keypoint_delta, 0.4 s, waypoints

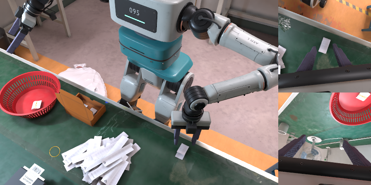R -559 609 857, -69 70 -20, 28 1 -96, 128. L 169 814 477, 0 100 0, 100 0 -4, 56. Base. Camera 881, -1 74 67, 100 1 0

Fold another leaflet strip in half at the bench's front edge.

R500500500 L500498500490500465510500535
